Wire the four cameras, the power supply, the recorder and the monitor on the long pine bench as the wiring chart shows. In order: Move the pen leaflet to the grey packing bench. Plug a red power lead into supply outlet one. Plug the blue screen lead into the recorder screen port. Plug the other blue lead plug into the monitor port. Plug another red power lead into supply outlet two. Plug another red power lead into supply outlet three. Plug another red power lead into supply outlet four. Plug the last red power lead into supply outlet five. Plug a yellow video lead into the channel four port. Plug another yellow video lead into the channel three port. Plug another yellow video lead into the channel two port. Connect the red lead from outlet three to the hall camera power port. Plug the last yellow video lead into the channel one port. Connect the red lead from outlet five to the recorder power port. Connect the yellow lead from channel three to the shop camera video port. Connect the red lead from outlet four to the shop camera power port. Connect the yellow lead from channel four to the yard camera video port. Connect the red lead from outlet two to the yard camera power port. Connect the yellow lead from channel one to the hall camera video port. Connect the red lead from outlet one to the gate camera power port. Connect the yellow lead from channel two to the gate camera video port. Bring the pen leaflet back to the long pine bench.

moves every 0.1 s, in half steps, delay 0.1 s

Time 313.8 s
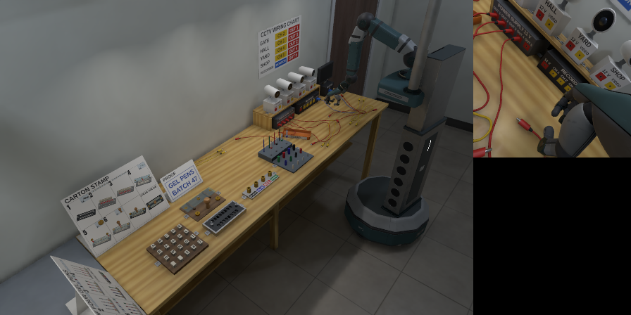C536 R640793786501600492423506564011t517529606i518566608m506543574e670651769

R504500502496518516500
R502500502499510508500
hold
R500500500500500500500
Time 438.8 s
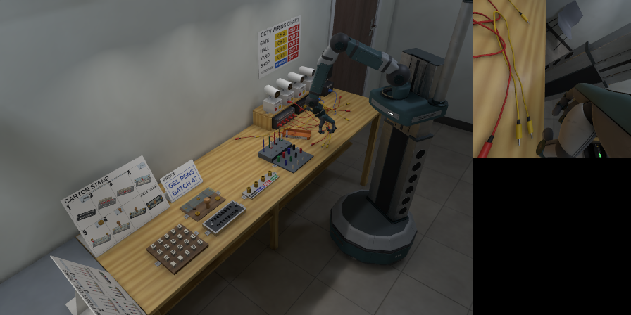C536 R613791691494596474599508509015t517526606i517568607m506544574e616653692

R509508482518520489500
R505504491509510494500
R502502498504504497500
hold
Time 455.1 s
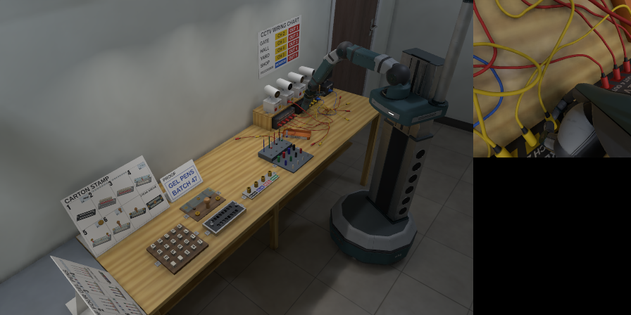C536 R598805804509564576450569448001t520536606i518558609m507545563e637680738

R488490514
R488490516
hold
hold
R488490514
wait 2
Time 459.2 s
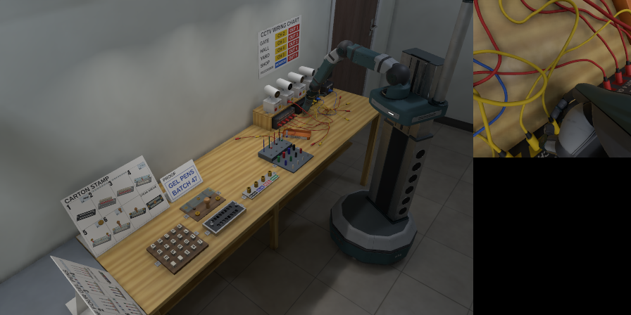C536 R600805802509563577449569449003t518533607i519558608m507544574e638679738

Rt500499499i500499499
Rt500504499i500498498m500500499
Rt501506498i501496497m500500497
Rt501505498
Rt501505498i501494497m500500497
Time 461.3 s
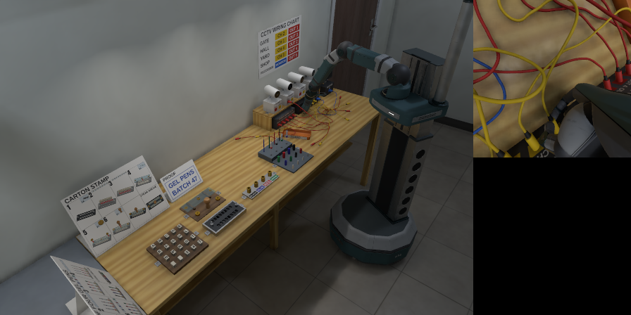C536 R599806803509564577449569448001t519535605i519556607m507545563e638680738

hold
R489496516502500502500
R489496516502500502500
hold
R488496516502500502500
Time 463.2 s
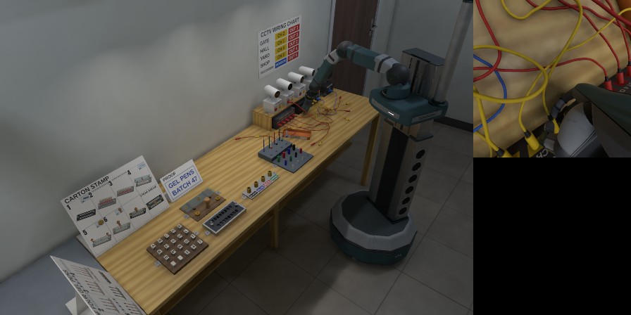C536 R599806803507562578450570449001t520535605i520556608m507545563e638679738

R499502504t499506498i501493496
hold
Ri501494497
Rt499507497i500493496
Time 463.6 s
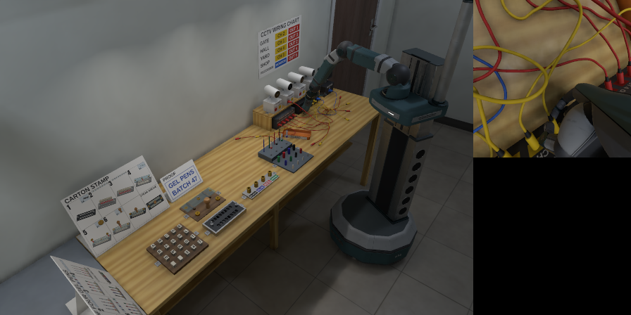C536 R599806803507562578450570449001t520535605i520556608m507545563e638679738

R500502502t500510495i501490494
R502504502t500511495i502489494
R504504499
hold
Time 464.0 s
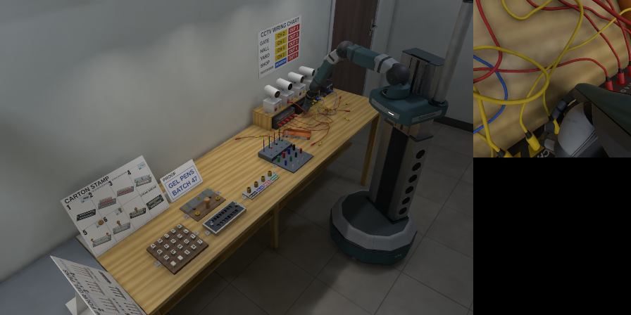C536 R600806803507562578450570449001t519535605i519556608m507545563e638679738

R504502499
R506502497
hold
hold
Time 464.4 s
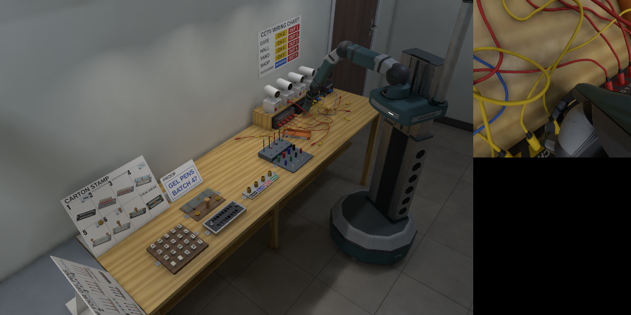C536 R600806803507562578450570449001t518535605i519556608m507545563e638679738

hold
R500500500
hold
hold
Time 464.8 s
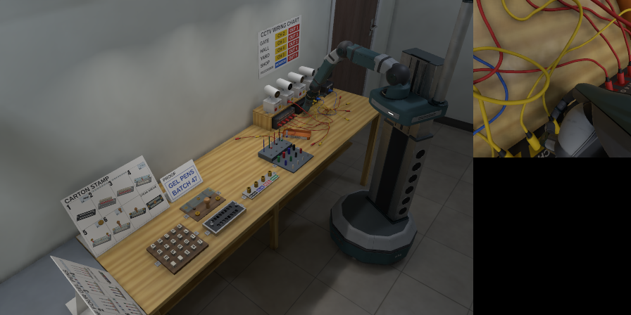C536 R600806803507562578450570449001t518535605i519556608m507545563e638679738

hold
Rt501506497i501493496
Rt500501500i500499500
Rt500498500i500502500
Rt500496501i500503500
Rt499492500i499509499m500499502
Rt499490501i499511499m500499505
Rt499494501i499508499m500498507
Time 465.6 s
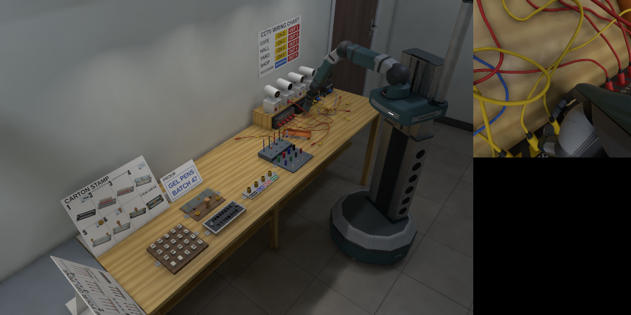C536 R600806803508562578450570449010t518529606i518563608m507545564e638679738

Rt499498501m500499507
Rm499500506
Ri500499500
R503496493
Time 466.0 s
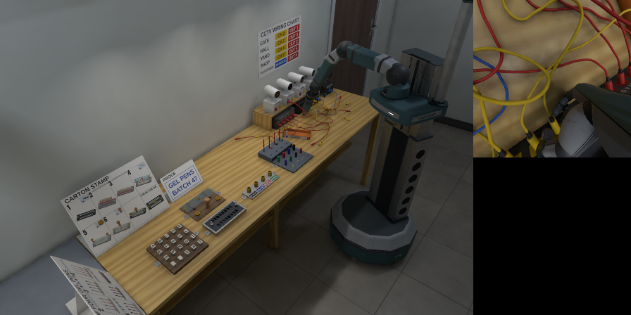C536 R600806803507562578450570449016t517525607i517569607m506543572e638679738

R507488479m500500501
R518476463
R540464451500504502500
R559462462501516506500
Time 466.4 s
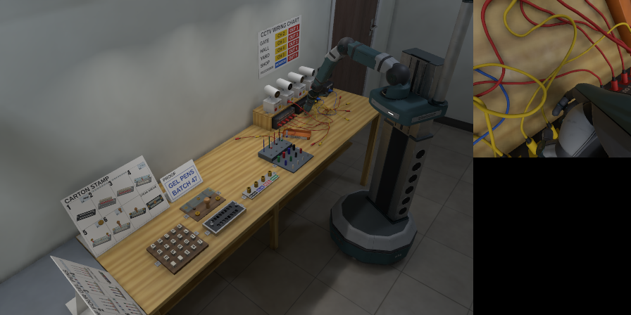C536 R603802797507562578449570449015t517525607i517568607m506543574e638674737

R569472503500534514500
R569486539501548518500
R570492553500552522500
R566492558502552522500
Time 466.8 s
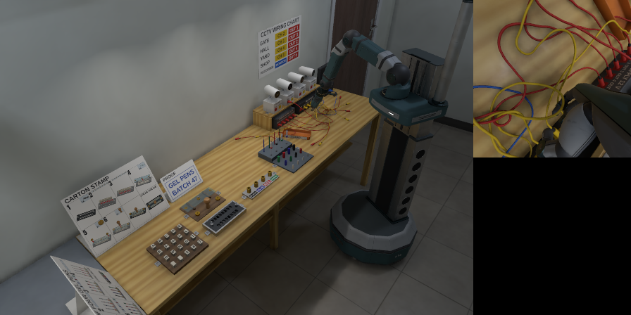C536 R618797799521563574430563466015t517525607i517568607m506543574e644665738

R567494560502552524500
R567496560502552524500
R565496560502550524500
R565496562504548526500
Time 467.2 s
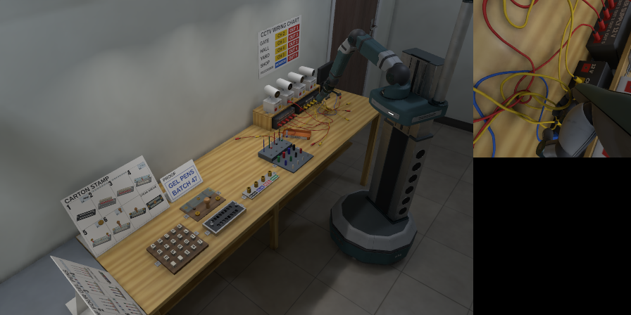C536 R632796811537568563413549498015t517525607i517568607m506543574e653666744

R565496562507548527500
R565496562505548528500
R565496562505548528500
R565498564507546529500
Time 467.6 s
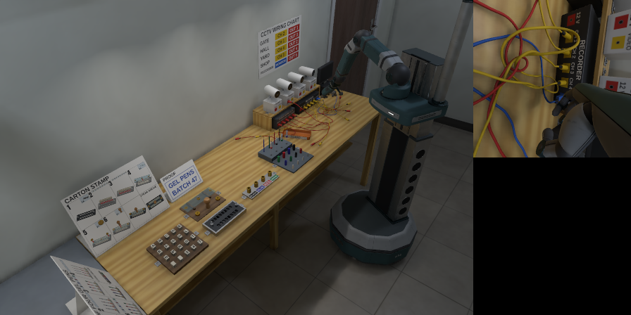C536 R646795824543575550410530533015t517525607i517568607m506543574e663669749

R565498564509544529500
R563498560507542529500
R556496554507538527500
R546498543506530521500
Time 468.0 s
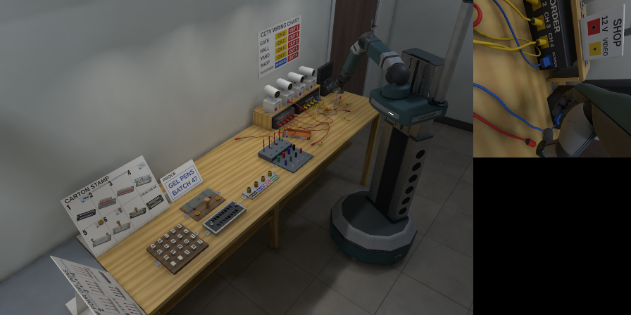C536 R660795838541582539422509562015t517525607i517568607m506543574e671674753

R532498531506520513500
R519500517503510508500
hold
hold
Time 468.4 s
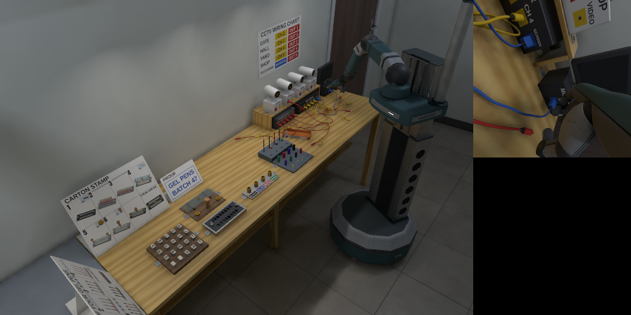C536 R665795843538585536431500572015t517525607i517568607m506543574e676677754

hold
hold
R509510507500502500500i500501501
R516524513500504500500
R524548520500504500500i500501500
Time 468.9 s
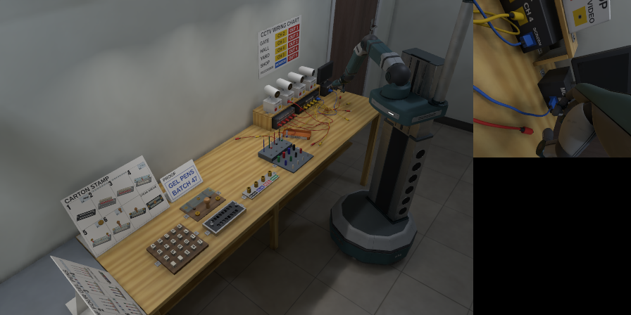C536 R667797844538585536431500573016t517525607i517568608m506543574e677681755

R526564522502504500500
R519560515502504500500
R507544507
R502528502i500499500
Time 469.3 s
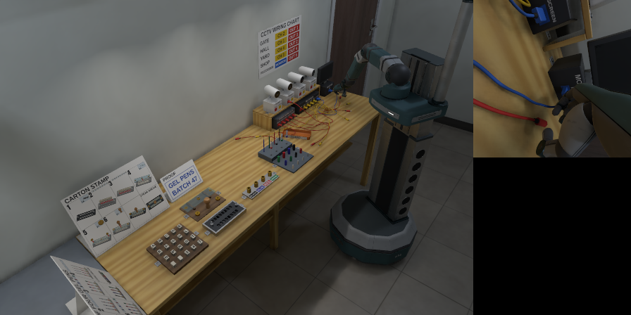C536 R671808848539585535433500575016t517525607i517569608m506544574e679692756

R500518498500500500500
R500512498
R500506500
Ri500498500
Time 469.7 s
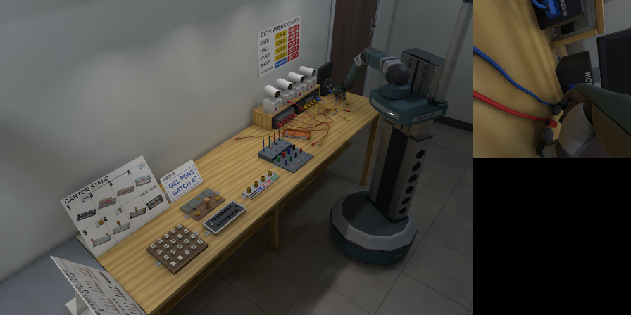C536 R671812848539585535433499575016t517525607i517569608m506544574e679696756

R502502500
hold
hold
Rt501505500i501494500
hold
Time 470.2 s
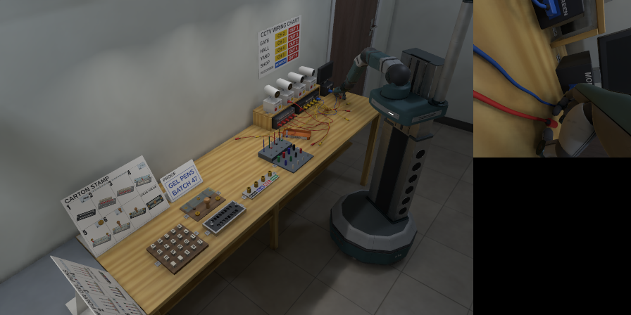C536 R671812848539585536434499575016t517525607i517569608m506544574e679697756

hold
Ri501494500
hold
Rt500497500i501494500
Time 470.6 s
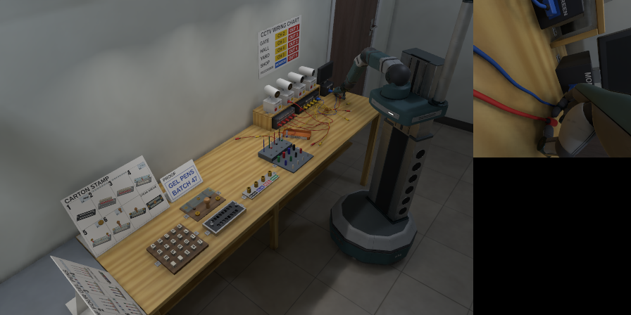C536 R671812848539585536434499575009t518530607i518564608m506543574e679697756

Rt499496500i500494500
Ri500494500
Ri501495500
Ri501495500
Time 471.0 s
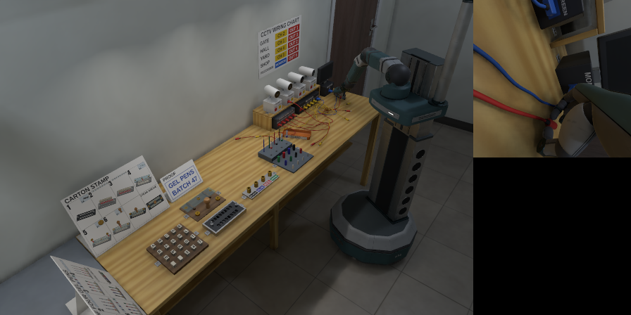C536 R671812848539585536434499575009t517527607i518558608m506543574e679697756

Ri501495500
Ri500495500
Ri500495499
Rt500502499i500499499
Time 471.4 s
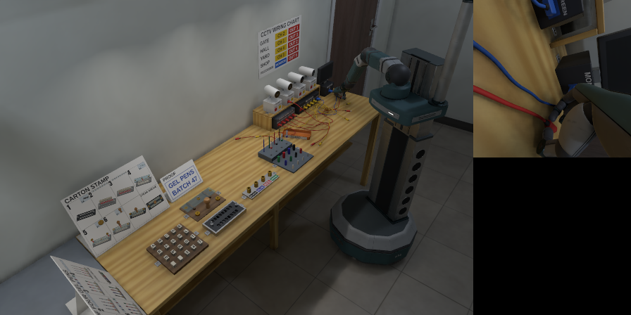C536 R671812848539585535434499575007t517526607i519553608m506543574e679697756

Rt501505498i501497498m500500499
Rt501507498i501496497m500500497
Ri501495497
Rt500505498i501494497m500500497
